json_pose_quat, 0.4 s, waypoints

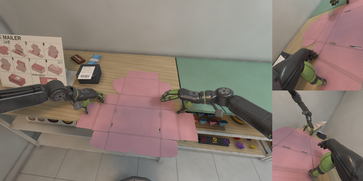R 483 -125 43, -6 55 -83, 26 81 52, 94, tips 14 -4 124, 21 105 124, 4 106 125, -13 106 122, -28 103 103. L 455 273 15, -2 -1 -100, -82 57 1, 85, tips 14 3 124, 21 -96 126, 4 -97 125, -12 -96 122, -27 -96 107. Base. Head 7 48. Camera 97 8 570, 66 8 -74, 12 -99 0
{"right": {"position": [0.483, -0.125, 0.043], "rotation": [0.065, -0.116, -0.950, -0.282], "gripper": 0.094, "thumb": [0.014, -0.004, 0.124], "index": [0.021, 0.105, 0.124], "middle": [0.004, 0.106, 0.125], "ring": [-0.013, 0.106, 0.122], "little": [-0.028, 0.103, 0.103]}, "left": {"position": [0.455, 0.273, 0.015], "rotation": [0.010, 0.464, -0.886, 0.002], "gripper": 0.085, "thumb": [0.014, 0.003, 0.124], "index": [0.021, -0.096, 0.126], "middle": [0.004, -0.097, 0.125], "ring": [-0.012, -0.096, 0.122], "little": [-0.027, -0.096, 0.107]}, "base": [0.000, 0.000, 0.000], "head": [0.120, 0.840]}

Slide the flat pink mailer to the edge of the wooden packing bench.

{"right": {"position": [0.492, -0.123, 0.070], "rotation": [0.065, -0.170, -0.948, -0.263], "gripper": 0.060, "thumb": [0.015, 0.013, 0.124], "index": [0.021, 0.085, 0.125], "middle": [0.004, 0.084, 0.125], "ring": [-0.013, 0.086, 0.122], "little": [-0.028, 0.089, 0.109]}, "left": {"position": [0.429, 0.278, 0.023], "rotation": [0.009, 0.464, -0.886, 0.012], "gripper": 0.073, "thumb": [0.021, -0.008, 0.125], "index": [0.021, -0.096, 0.125], "little": [-0.028, -0.096, 0.106]}}
